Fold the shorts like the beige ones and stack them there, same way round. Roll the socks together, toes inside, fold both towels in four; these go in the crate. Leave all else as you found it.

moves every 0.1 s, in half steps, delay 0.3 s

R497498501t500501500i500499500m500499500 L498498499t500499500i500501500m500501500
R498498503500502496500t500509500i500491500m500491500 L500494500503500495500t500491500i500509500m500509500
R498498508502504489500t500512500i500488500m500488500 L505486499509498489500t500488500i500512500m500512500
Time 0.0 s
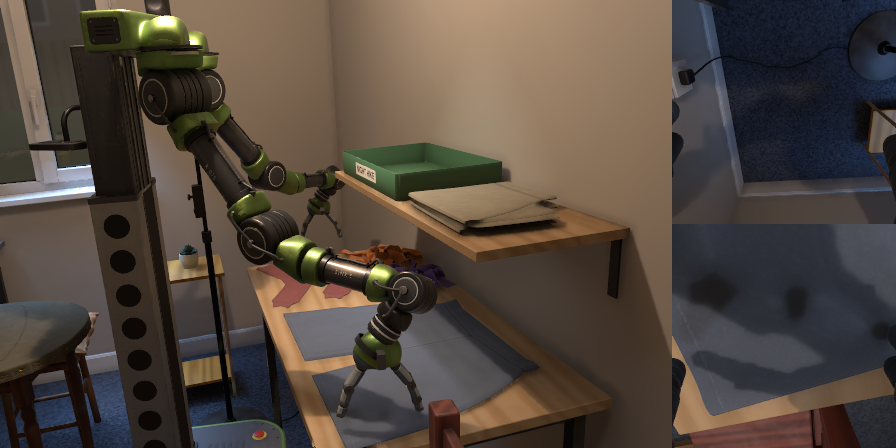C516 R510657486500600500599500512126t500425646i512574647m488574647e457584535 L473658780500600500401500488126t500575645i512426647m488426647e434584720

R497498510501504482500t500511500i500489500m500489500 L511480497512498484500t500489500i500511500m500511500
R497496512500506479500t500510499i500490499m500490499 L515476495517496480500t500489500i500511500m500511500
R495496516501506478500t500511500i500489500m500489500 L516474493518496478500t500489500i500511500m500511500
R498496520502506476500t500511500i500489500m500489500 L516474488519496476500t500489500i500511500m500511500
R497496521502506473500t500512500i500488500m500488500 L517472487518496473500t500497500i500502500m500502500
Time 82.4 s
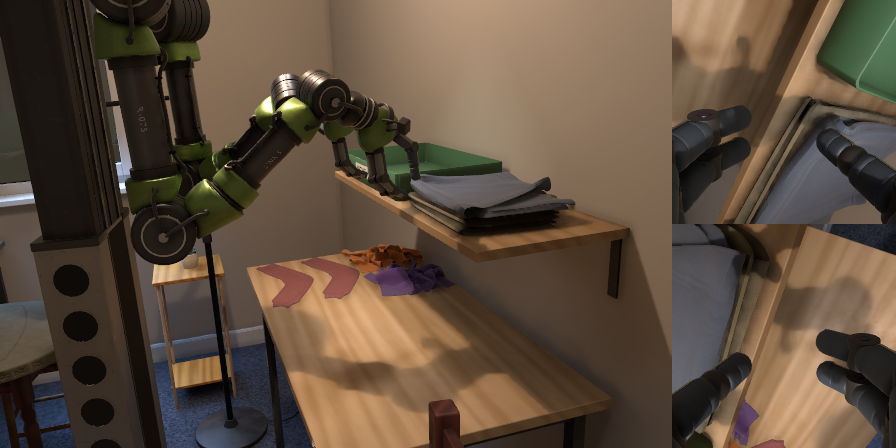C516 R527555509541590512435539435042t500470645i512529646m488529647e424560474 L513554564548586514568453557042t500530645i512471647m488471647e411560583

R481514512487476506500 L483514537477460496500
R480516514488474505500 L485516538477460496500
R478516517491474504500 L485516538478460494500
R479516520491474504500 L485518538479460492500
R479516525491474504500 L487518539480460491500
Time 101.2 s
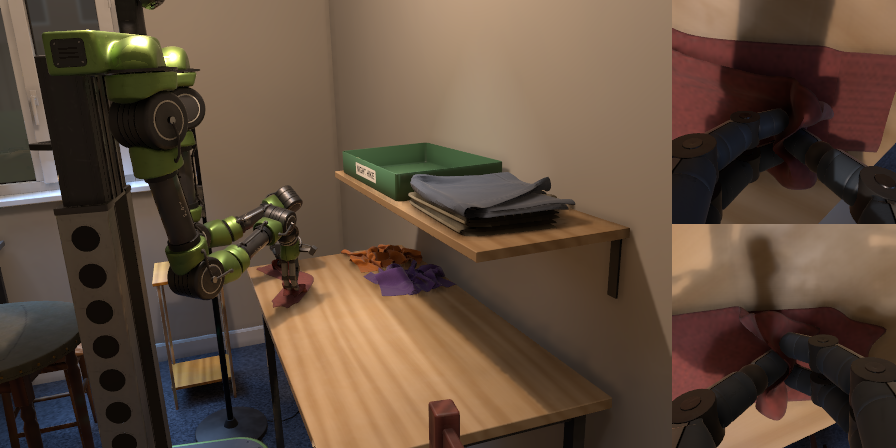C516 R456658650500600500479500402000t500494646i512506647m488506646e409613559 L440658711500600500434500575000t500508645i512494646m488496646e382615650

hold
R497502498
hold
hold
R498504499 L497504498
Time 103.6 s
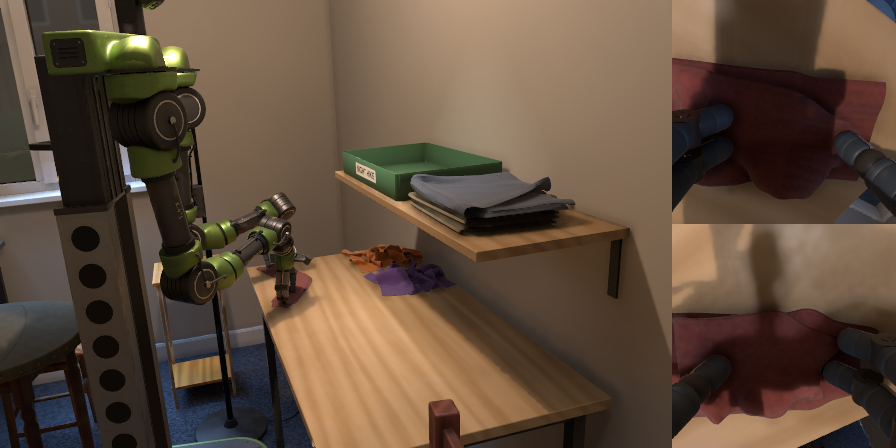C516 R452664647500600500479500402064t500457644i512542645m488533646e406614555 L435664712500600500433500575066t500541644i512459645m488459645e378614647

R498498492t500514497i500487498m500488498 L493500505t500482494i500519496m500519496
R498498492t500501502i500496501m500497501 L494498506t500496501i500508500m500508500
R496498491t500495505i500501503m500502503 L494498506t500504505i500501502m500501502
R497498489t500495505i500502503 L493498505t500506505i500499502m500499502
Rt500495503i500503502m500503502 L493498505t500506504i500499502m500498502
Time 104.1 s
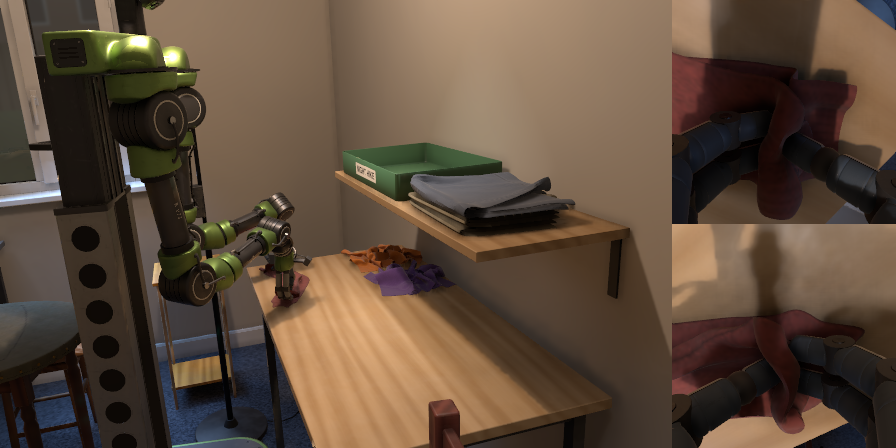C516 R452664645500600500479500402002t500492638i512511642m488510642e406614553 L433664713500600500433500575003t500507637i512487642m488487642e378614647

R498500492t500497502i500502502m500502502 Lt500505503
R498500496t500486503i500513502m500514503 Li500499501m500499501
Rt500477502i500519502m500520502 Lt500503502m500499501
Rt500476501i500517501m500518501
Rt500480499 Lt500502501
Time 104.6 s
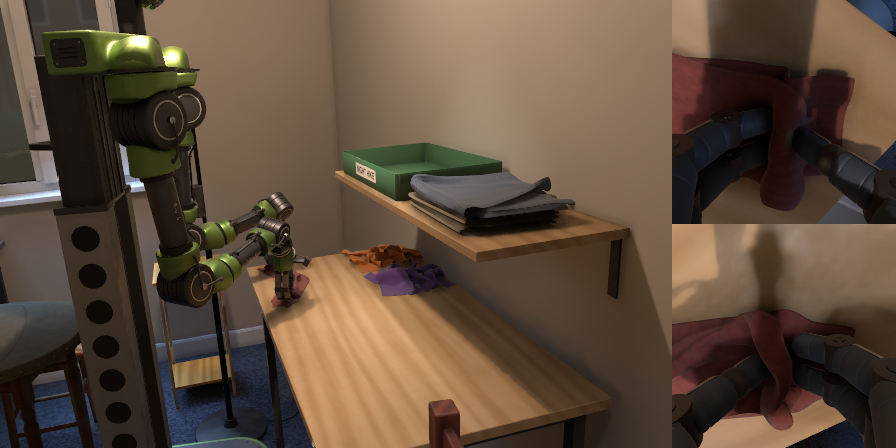C516 R452664644500600500479500402014t500484644i512515645m488513645e405614552 L433663715500600500434500575013t500514643i512484646m488485645e378614647

Rt500488499
hold
Rt500499500 Li500499501
Rt500502501 Lt500501501m500499501
Rt500504501
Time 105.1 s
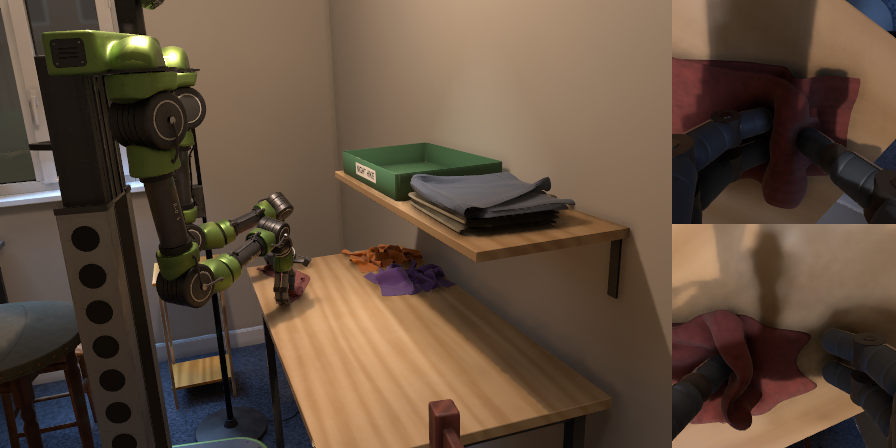C516 R451664644500600500479500402060t500456645i512533647m488533647e405614552 L433663715500600500433500575015t500517645i512484646m488484646e378614647

Rt500506501
Rt500507500 L498502499
Rt500507500 Li500501500
Rt500506500
Rt500505500
hold
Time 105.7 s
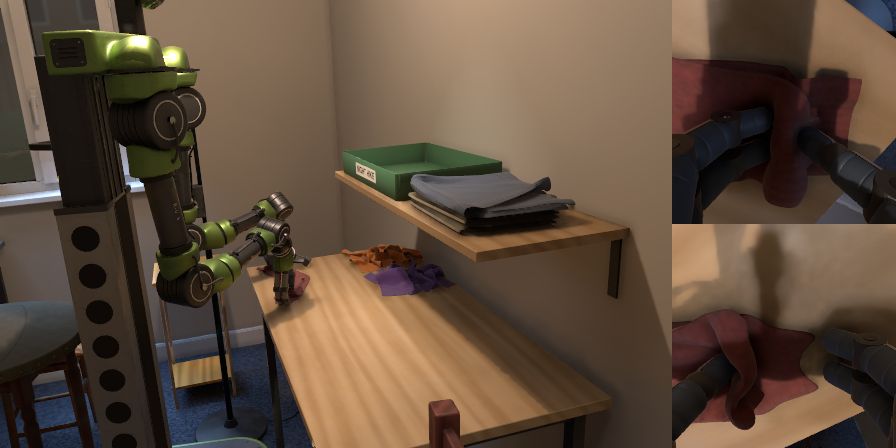C516 R451664644500600500479500402056t500461646i512533647m488533647e405614552 L432663715500600500434500575016t500517645i512484646m488484646e378614647

R499496497t500503500 L498496499
R499490497 L500490500
R498484499 L503482499
R498480499 L507472500m500501500
R499476497t500499500 L510464499501502494500
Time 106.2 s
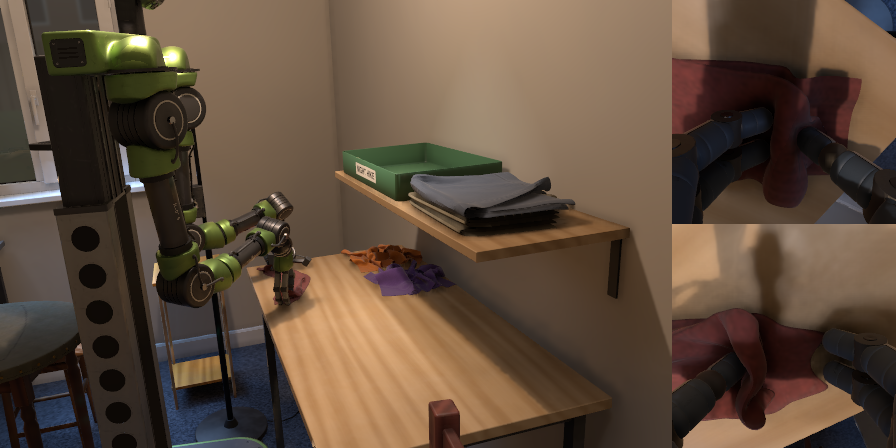C516 R451663643500600500479500402049t500467646i512533647m488533647e405614552 L432663715500600500434500575016t500517645i512484646m488484646e378614647

R497474494t500498500 L515458497502502489500t500499500
R497474489 L520456489505504484500
R495476481 L528452484506504482500t500507500i500493500m500493500
R494478478 L533454480506504482500t500516500i500484500m500484500
R494480478 L534456478504502486500t500516500i500483500m500483500
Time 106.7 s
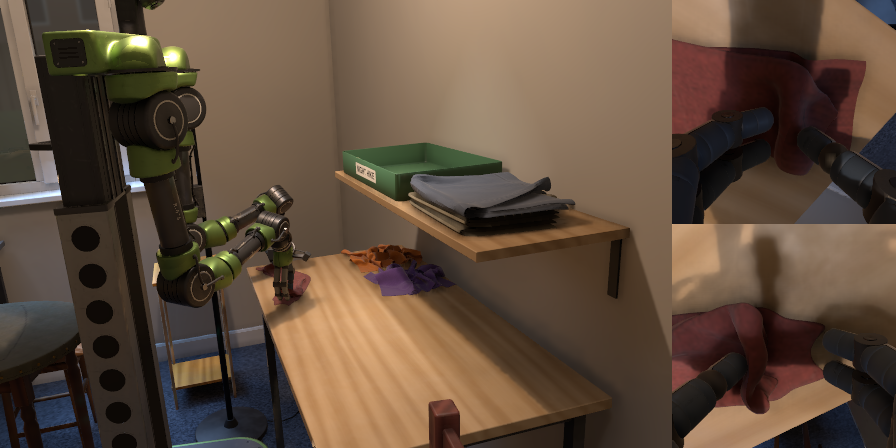C516 R451659643500600500479500402049t500467646i512533647m488533647e405614552 L435657715503600501434502575015t500517646i512485646m488485646e379614647

R496486484 L523470484503502490500
L512484491
hold
hold
hold
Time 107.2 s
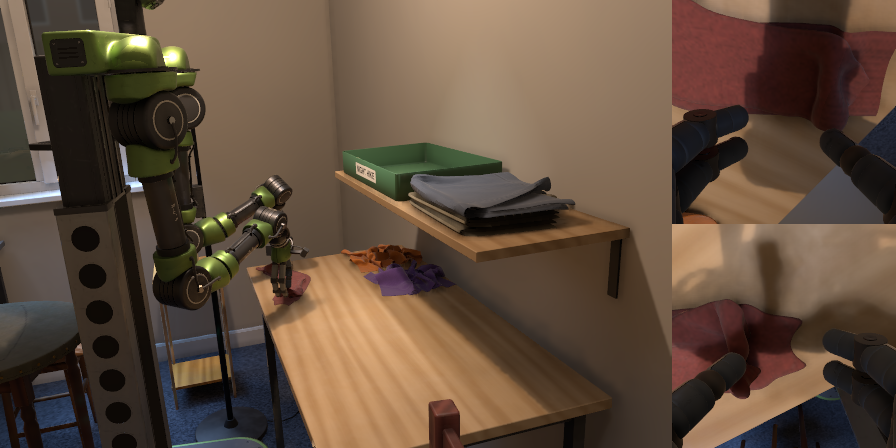C516 R451655639500600500479500402050t500466646i512533647m488533647e404615549 L442648711514599504436506577048t500533646i512468646m488468647e377614647

R498498511t500493500i500507500m500507500 L498504492499498502500t500492500i500507500m500508500
R499498522t500491500i500509500m500509500 L496510484498498503500t500488500i500512500m500512500
R500498532 L494518478499498506500t500488500m500512500
R499498537 L495522476498498508500t500494500i500510500m500505500
R500498535 L495524476497498510500t500495500i500504500m500505500
R499498530 L494526478497496510500t500499500i500499500m500501500
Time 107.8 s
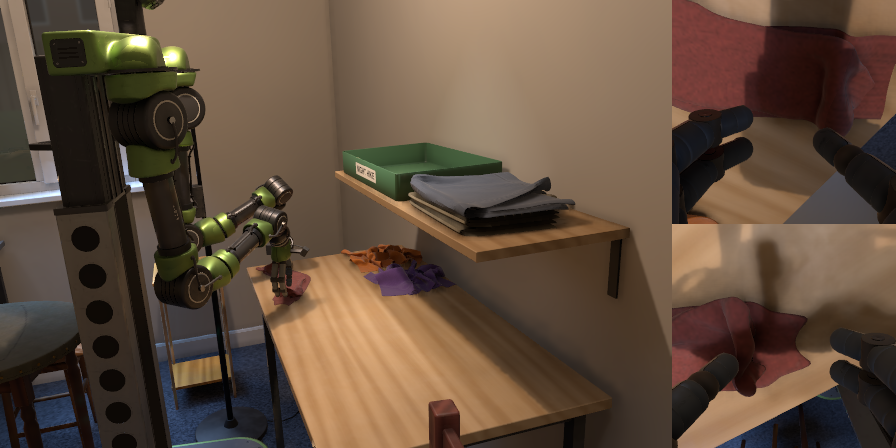C516 R451655641500600500479500402062t500460646i512539647m488539647e404615550 L442649710513599504436505576034t500526646i512474646m488475647e377614647

R500498521 L494526483497496510500t500494498i500502499m500505499
R498500511 L494528490498498508500t500499500i500502500m500502500
L495528493498500508500t500495498i500504499m500504499
R497504501 L495526497499500506500t500492497i500507498m500506498
R498506499 L497524498497500505500t500501501i500501501m500500501
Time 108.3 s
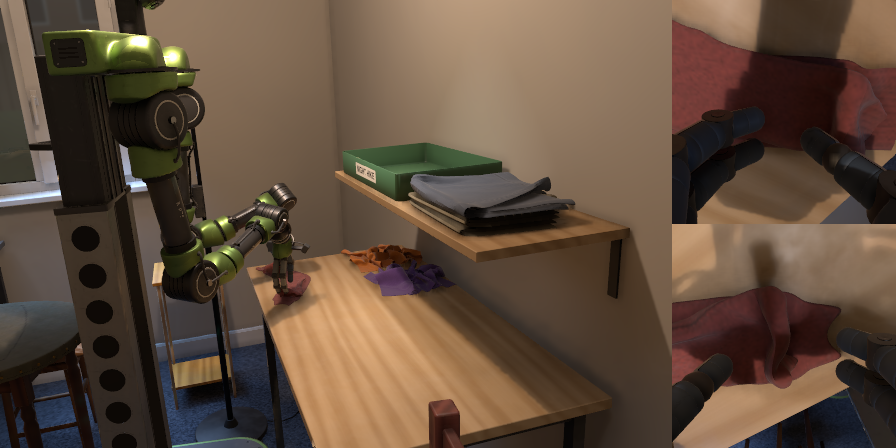C516 R451655648500600500479500402067t500457646i512542647m488542647e407614556 L441655706506600502434502575021t500518645i512480646m488481646e376614647

R498506499 L497522498498500503500m500498501
R499506497 L497520498498500503500
R499506497 L498518499
L498510499501500503500t500501500
R498502499
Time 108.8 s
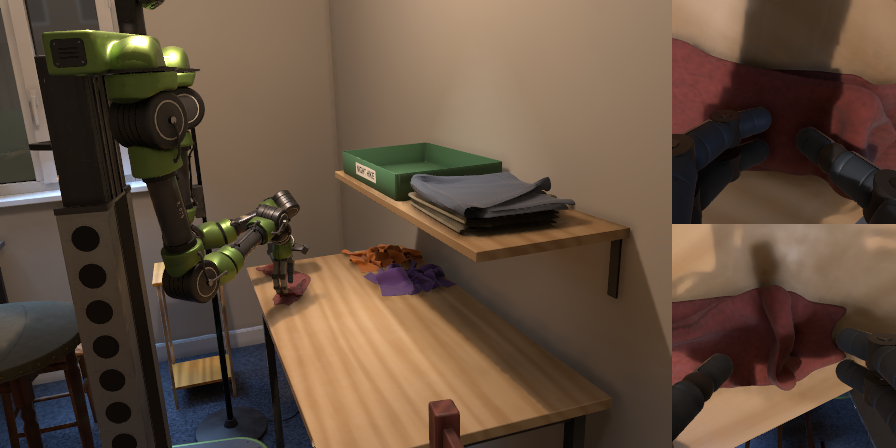C516 R451656649500600500479500402067t500457646i512542647m488542647e407614556 L440661705501600500434501575018t500517645i512483647m488483647e377614648

L499500497
hold
hold
hold
R498508499
R499518497
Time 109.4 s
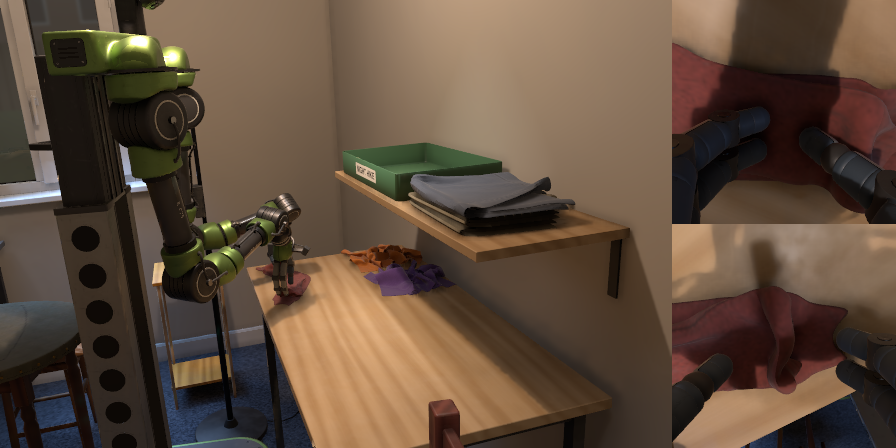C516 R451657648500600500479500402067t500457646i512542647m488542647e407614556 L440663705500600500434500575020t500519646i512482647m488482647e377614648

R499528497
R499530497
R498530499
R498528499 Li500499500
R498518499
hold
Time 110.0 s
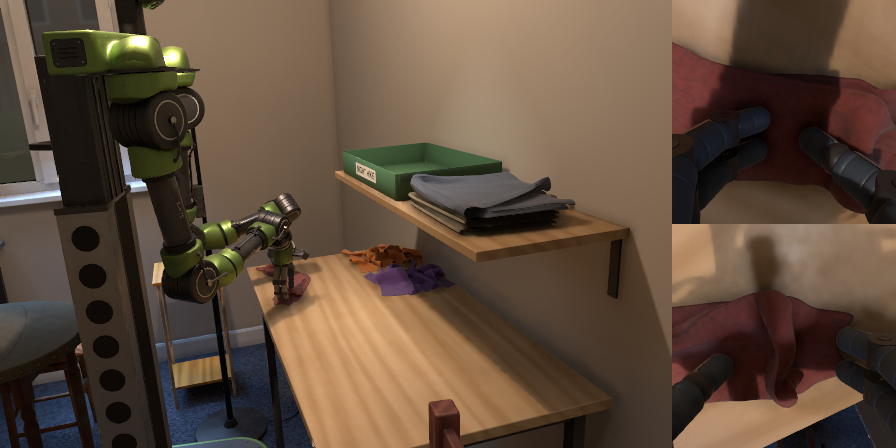C516 R451661648500600500479500402067t500457646i512542647m488542647e407614556 L440663705500600500434500575020t500519646i512482647m488482647e377614648

Rt500498500
hold
hold
Rt500505500i500495500m500495500
R498506499
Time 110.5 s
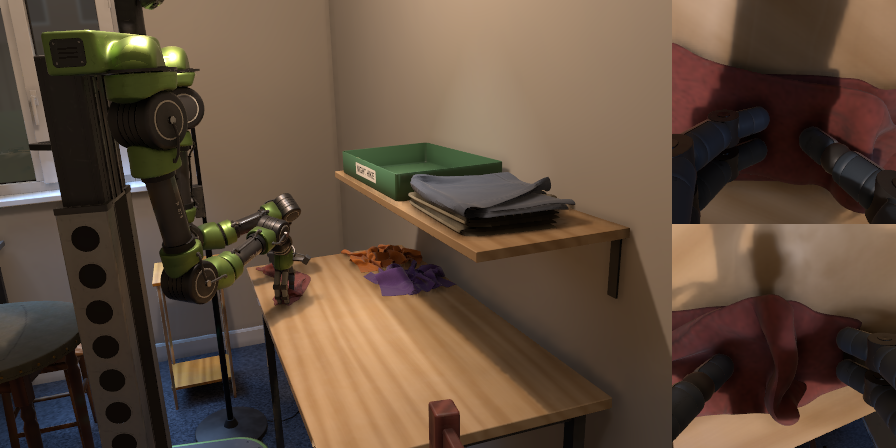C516 R451664649500600501479501402067t500458645i512542647m488542647e406614555 L440663705500600500434500575020t500519646i512482647m488482647e377614648

R499506502m500495500
Rt500505501i500495500m500495500
R497506501t500505501i500495500m500495500
R498506499t500505500i500495500m500495500
R498506499t500505500i500495500m500495500
R498506499t500505500i500495500m500495500
R498506499t500505500i500495500m500495500
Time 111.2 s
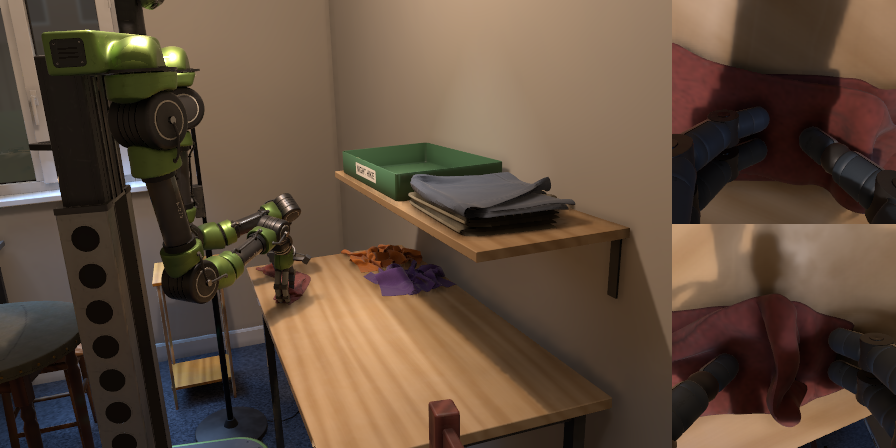C516 R451664649500600501479501402057t500462646i512536647m488535647e407614556 L440663705500600500434500575020t500519646i512482647m488482647e377614648

R498506499t500505500i500495500m500495500
R498506499t500505500i500495500m500495500
R498506499t500505500i500495500m500495500
R498506499t500505500i500494500m500495500
R498506499t500505500i500495500m500495500
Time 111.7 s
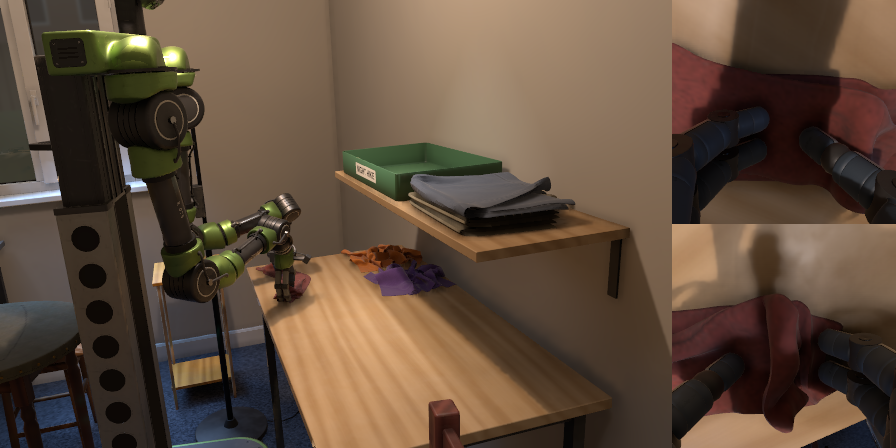C516 R451664650500600501479501402047t500466645i512529647m488529647e407614557 L440663705500600500434500575020t500519646i512482647m488482647e377614648

R498506499t500505500i500494500m500495500
R498506499t500505500i500494500m500495500
R498506499t500505500i500494500m500495500
Rt500505500i500494500m500495500
R498506499t500505500i500494500m500495500
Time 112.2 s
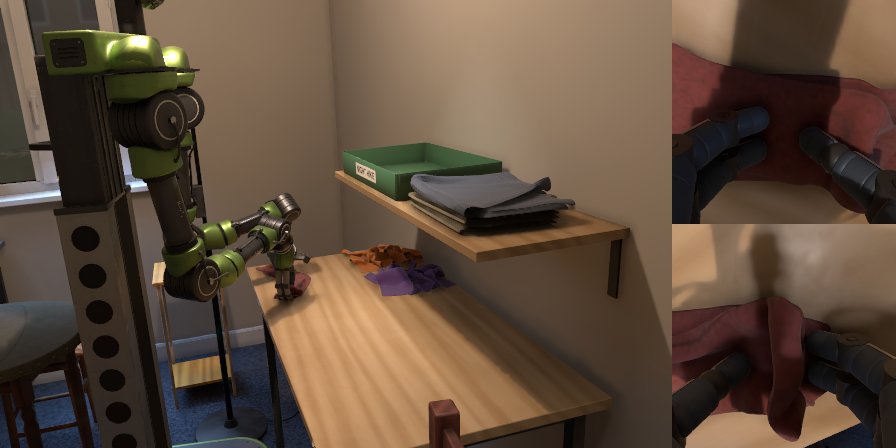C516 R452664651500600501479501402035t500470645i512522647m488522647e407614557 L440663705500600500434500575020t500519646i512482647m488482647e377614648

Rt500505500i500494500m500494500
R498506499i500494500m500494500
Rt500504501i500494500m500494500
Rt500504500i500494499m500494499
R498506496t500505500i500494499m500494499
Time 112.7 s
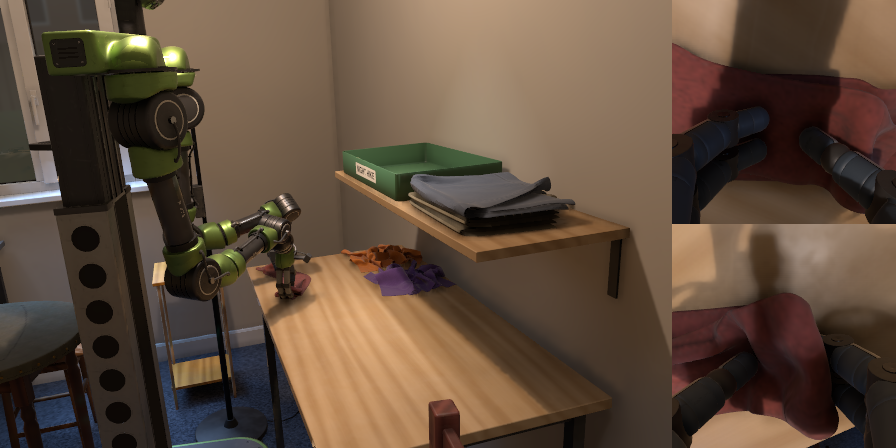C516 R452664652500600501479501402023t500475645i512514647m488515647e408613558 L440663705500600500434500575020t500519646i512482647m488482647e377614648

Rt500500499i500494500m500494500
Rt500499500i500495500
Ri500495500m500495500
Ri500496500m500494500
R498506496t500502500i500497499m500497499
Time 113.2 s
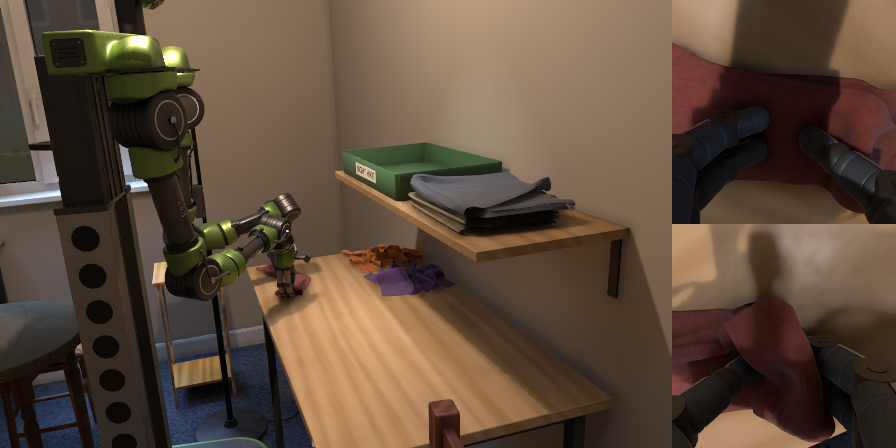C516 R452664653500600501479501402012t500478645i512506647m488507646e408613559 L440663705500600500434500575020t500519646i512482647m488482647e377614648

Rt500508498i500494497m500494497
Rt500513496i500491495m500492495
Rt500513496m500492496
Ri500492496
hold
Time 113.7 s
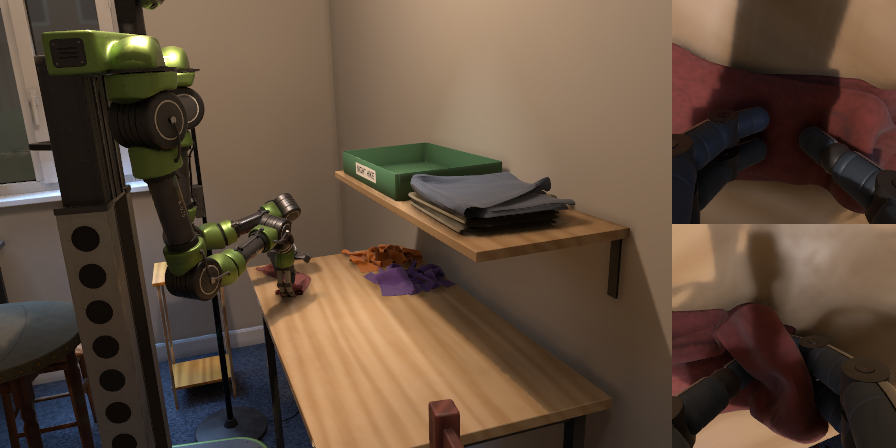C516 R452664652500600501479501402006t500478645i512501646m488502646e408613559 L440663705500600500434500575020t500519646i512482647m488482647e377614648

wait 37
L494498503
L492498507
L487500511
L486500513
L485500514
L484498516i500501500
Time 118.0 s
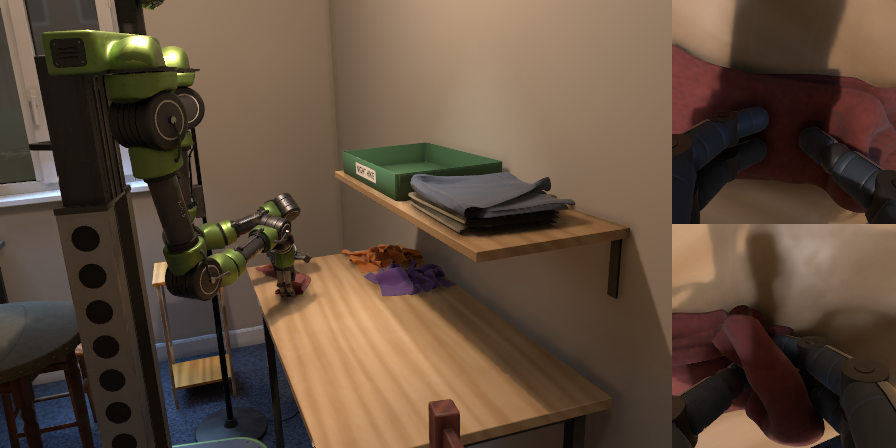C516 R452664653500600501479501402003t500480644i512500646m488501645e408613559 L439663706500600500434500575020t500519646i512482647m488482647e377614648

L483498518
L481498517
L480500518t500501500
L480500518
L479500520
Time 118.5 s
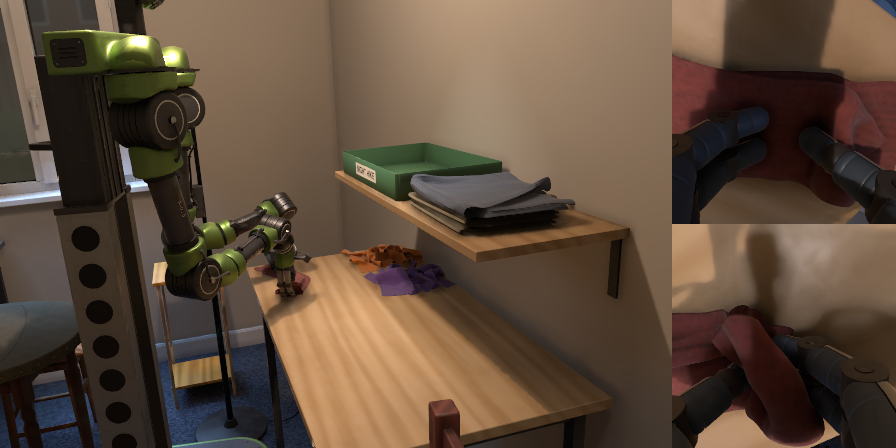C516 R452664653500600501479501402003t500480644i512500646m488501645e408613559 L436663709500600500434500575020t500519645i512482647m488482647e377614647

L479498520
L481498521
L480500518i500500499
L482500519
L480500518t500502501
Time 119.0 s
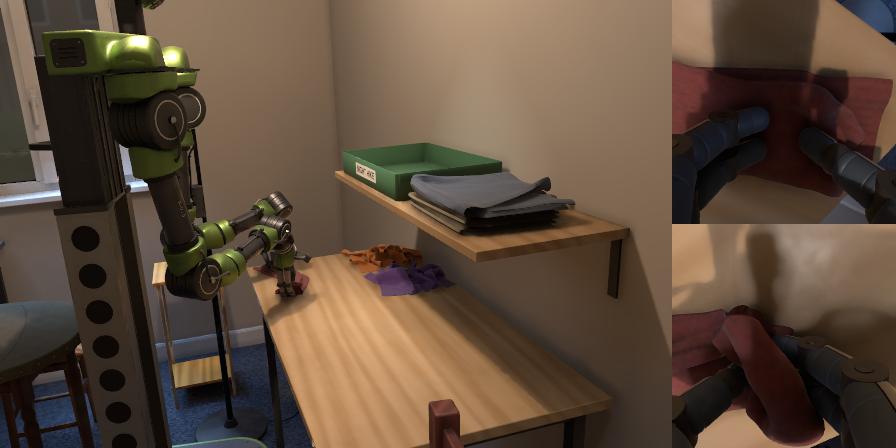C516 R452664653500600501479501402003t500480644i512500646m488500645e408613559 L432663714500600500434500575019t500518645i512482647m488482647e377614646

L482500519t500503501
L483500518t500503501
L484500516i500500501
L484500516t500504501m500501500
L485500514
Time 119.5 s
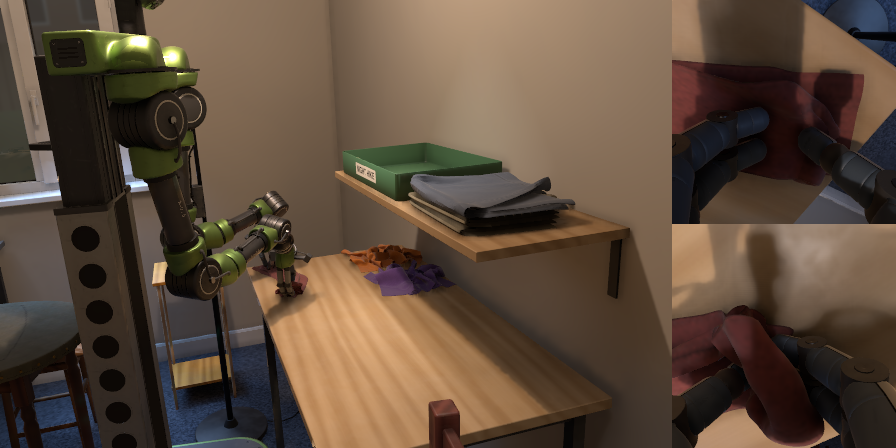C516 R452664653500600501479501402003t500480644i512499646m488500645e408613559 L428663718500600500434500575019t500518645i512482646m488482647e378614645

L486500513i500501500
hold
L495500504t500504501
Lt500501500i500502499
Lt500498499
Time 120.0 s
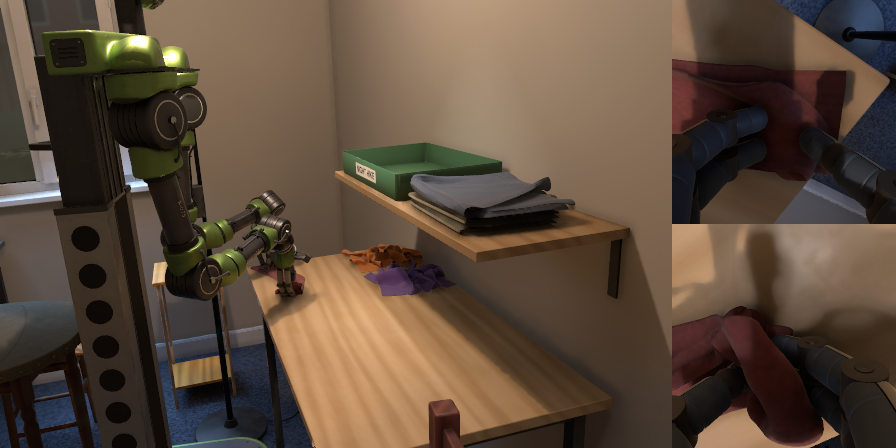C516 R452664653500600501479501402003t500480644i512499645m488500645e408613559 L425663721500600500434500575021t500520645i512481647m488482647e378614645

hold
Lt500498500
Lm500502499
hold
R499502495 L498502499m500503499
R499498495 L498506499
R498496496 L498508499
R498496496 Li500501500
Lm500502500
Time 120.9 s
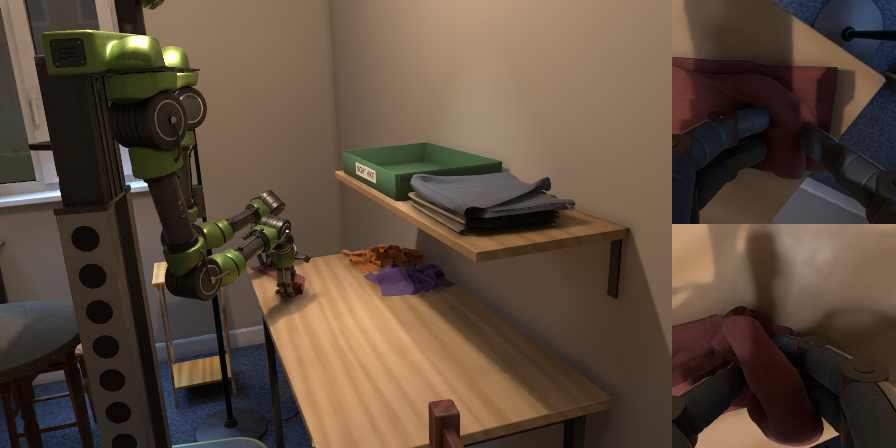C516 R452664652500600500479500402003t500480644i512499646m488500645e408613559 L425663722500600500434500575020t500519646i512482646m488482646e378614645

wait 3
Lm500502501
R503498495 L501506494500500500500i500500501
R508498486 L506506485
R514500476 L511506474501502498500
R517500466 L515506467t500499499m500499501
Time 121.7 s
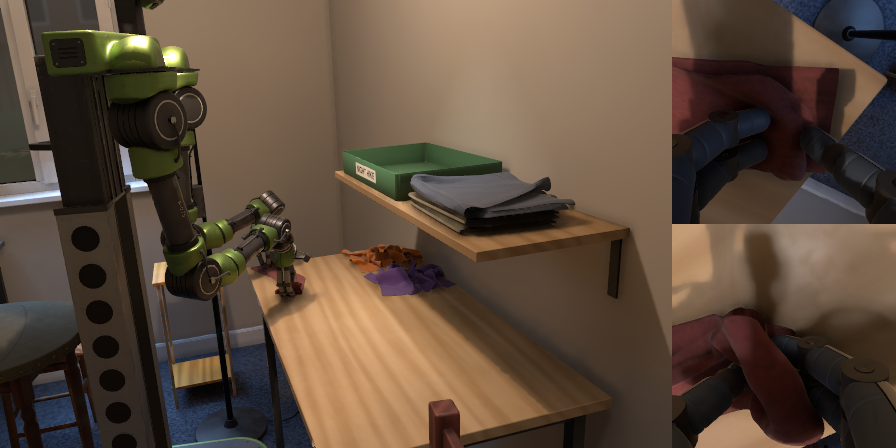C516 R452663652500600500479500402003t500480644i512499646m488500645e408613559 L425663722500600500434500575020t500519646i512482646m488482646e378614645

R519500463 L518504462501504498500m500497501
R520500458 L520504461i500497501m500496501
R522500458 L522504458499504497500i500496501m500496501
R524500454 L523504456500504496500m500496501
R525500452 L524504451500504496500i500496501m500496501
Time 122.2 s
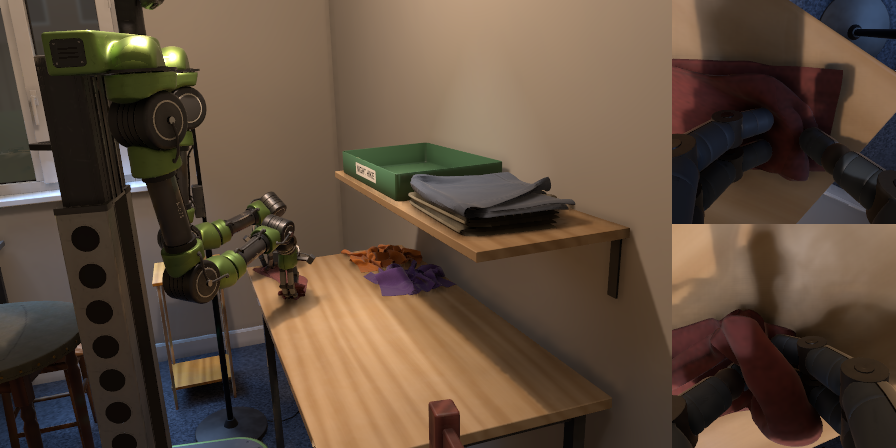C516 R455663647500600500479500402003t500480644i512499646m488500645e407614556 L428663716501600501435500576017t500519645i512484646m488485646e376614644

R526500451 L526504451502504497500t500501501
R526500451 L527504449502504497500i500497502
R527500449 L527504449502504497500
R530500448 L526504448500504496500m500497501
R530500448 L527504446500504496500m500498501
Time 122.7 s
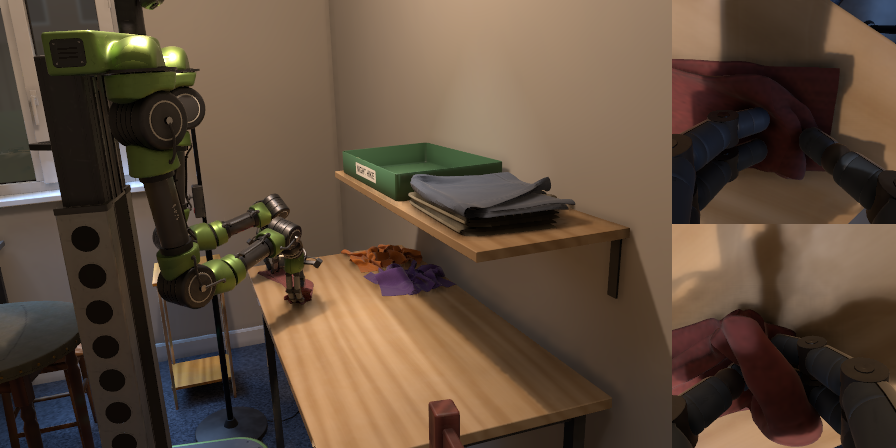C516 R460663637500600500479500402003t500480644i512499646m488500645e406614551 L434663707504600502437501578020t500519645i512482646m488482646e372613643

R528500447 L528504447500504496500i500496501
R527500449 L528504447500504496500
R527500449 L527506449500506496500m500499501
R528498452 L526504451
R525500452 L525504452502504497500m500500501
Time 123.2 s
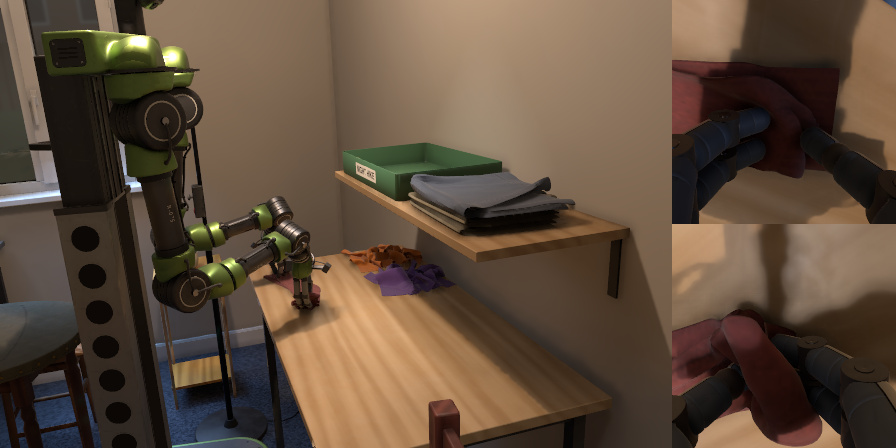C516 R467663626500600500479500402003t500480644i512499646m488500645e404615547 L440663696507600502439502579021t500519646i512482647m488481647e369613645

R525500457 L523504456502504497500
R522500458 L522504458
R520500461 L520504461499504497500t500499500i500498501
R519500463 L519504463499504497500m500500499
R519500467 L516504465
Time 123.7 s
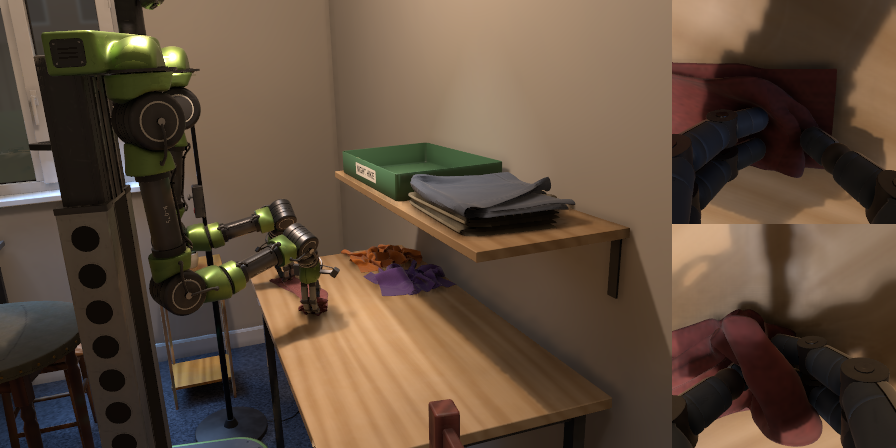C516 R473663616500600500479500402003t500480644i512499646m488500645e402615545 L446663686510599504442503581021t500519646i512481647m488481648e367613648

R514498476 L513504473501502498500
hold
R501500494 Lt500501500m500501500
R499500497 L499504497i500499501
hold
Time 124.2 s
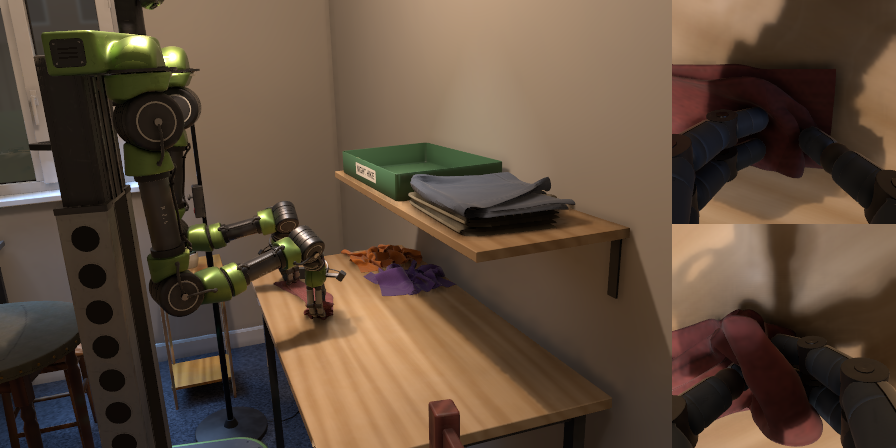C516 R477663609500600500479500402003t500480644i512499646m488500645e402615544 L450663680511599503444504583020t500518646i512481647m488481647e368613650

hold
L498484503501504498500t500510499i500489501m500491500
L497466505502508497500t500521499i500477501m500480500
L496450511503512495500t500528499i500467499m500471499
L495448513501516494500t500526500i500469498m500472499
L493450519501522494500t500518500i500482498
L492454525501528494500i500494499m500491500
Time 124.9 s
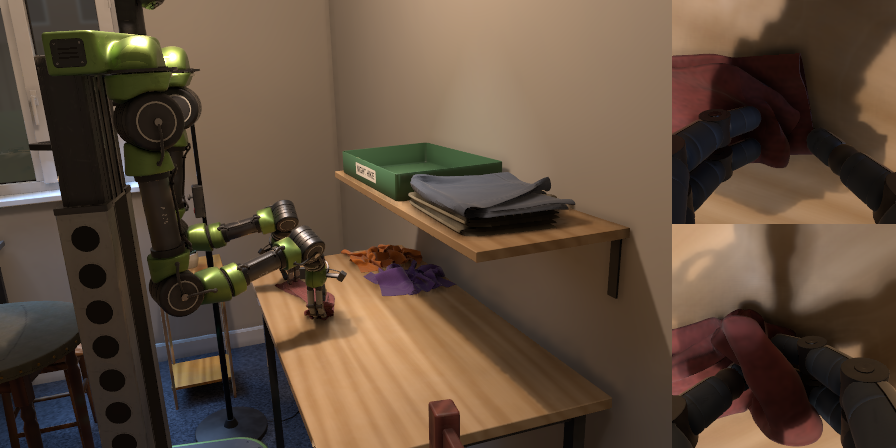C516 R477663609500600500479500402003t500480644i512500646m488500645e401615544 L450661680512599503445504584037t500528645i512473648m488474647e368613650

L493456533501534494500t500503500
L494460538500538493500
L495462544500540493500
L495464548500542493500
L497466549500542493500
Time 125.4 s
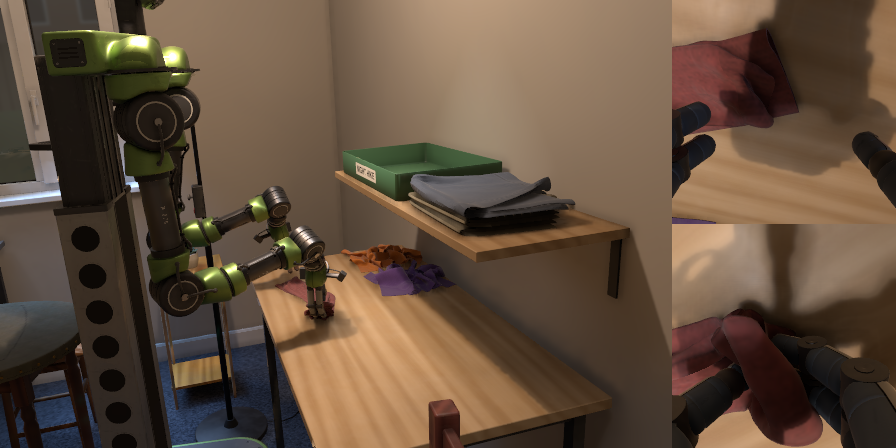C516 R477663609500600500479500402003t500481644i512500646m488500645e401615544 L449651684517599501461505592090t500554645i512446646m488447646e364612648

L496468546501542491500
L497470540501544491500
L498470536501544491500
L498472531501544491500
L497474529502542489500
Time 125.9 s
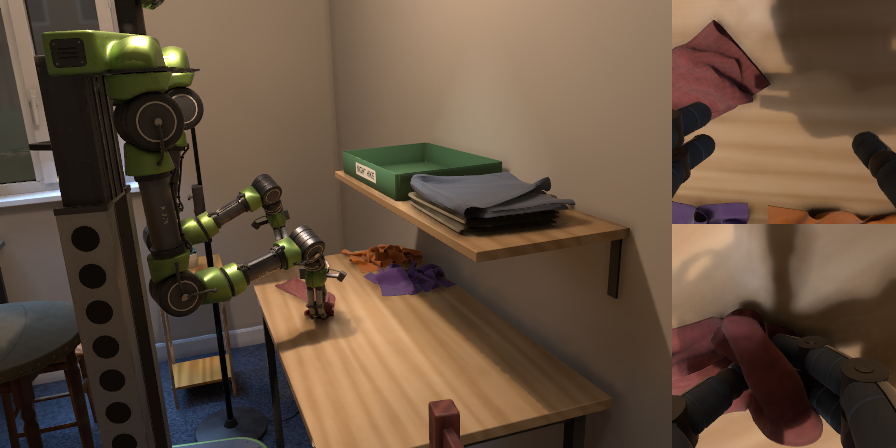C516 R477663609500600500479500402003t500481644i512500646m488500645e401615544 L448643694521598494491508599090t500554645i512446646m488447647e364612642

L498476524502540489500
L499478522502538489500
L498482520502538489500
L499484518501536491500
L498486515502534492500
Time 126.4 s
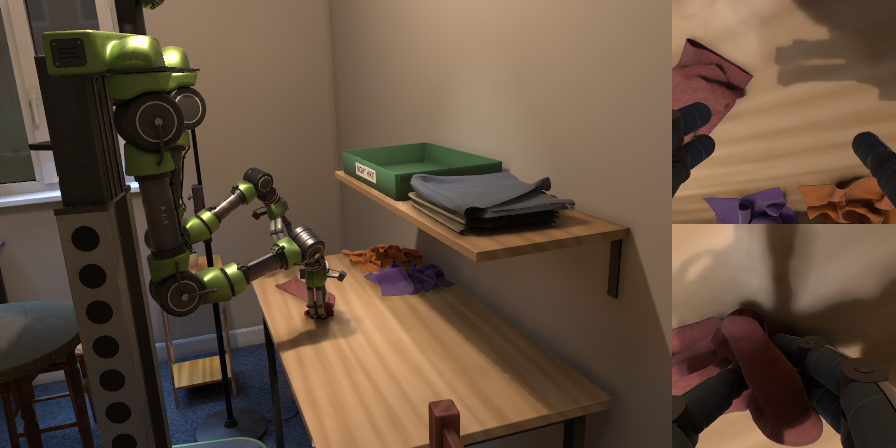C516 R477663609500600500479500402003t500481644i512500646m488500645e401615544 L448637701525596487524507597090t500554645i512446646m488447647e369612638

L499486513502532492500
L499490509501528494500
L500492507500524493500
L500494504500516496500
hold
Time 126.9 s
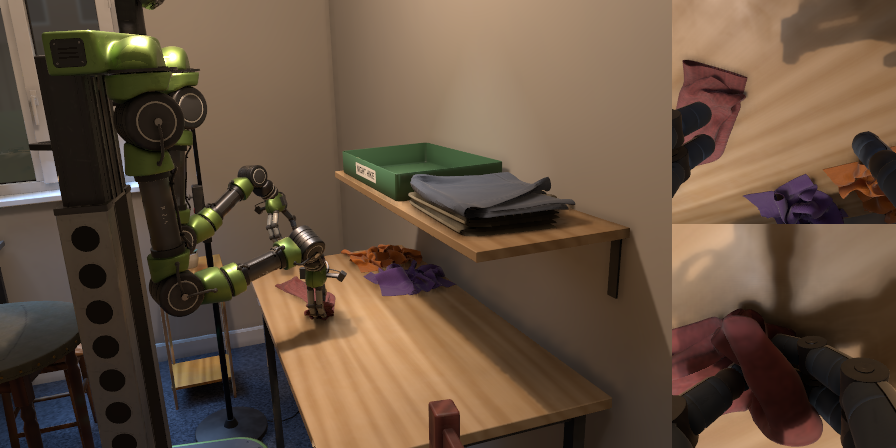C516 R477663609500600500479500402003t500481644i512500646m488500645e401615544 L448634705527594481549504587090t500554645i512446646m488447647e374613638

hold
hold
hold
hold
L497500498
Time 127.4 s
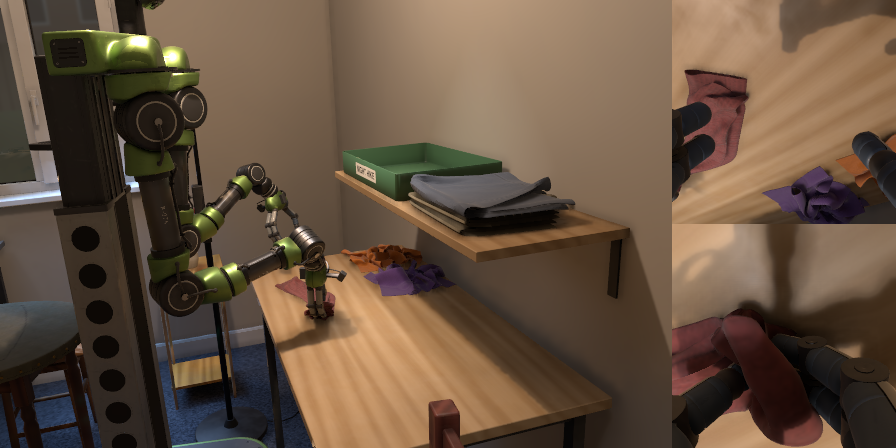C516 R477663609500600500479500402003t500481644i512500646m488500645e401615544 L449633706527594478559502581090t500554645i512446646m488447647e376613640

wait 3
R500498500493500500500
R499496502485498503500
R500494504479496504500
R500492504475496506500
R500492504471496506500
R498492503469496505500
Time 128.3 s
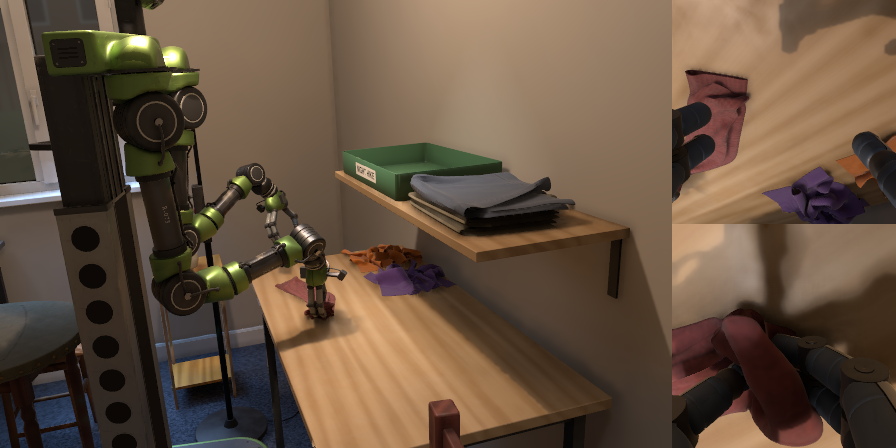C516 R477663609499600495479495402003t500481644i512500646m488500645e403615545 L449633705527594478558502581090t500554645i512446646m488447647e376613639

R498492503467496504500
R497492505466496506500
R499494506465494508500
R500494507464494507500t500510497
R499494506462494506500
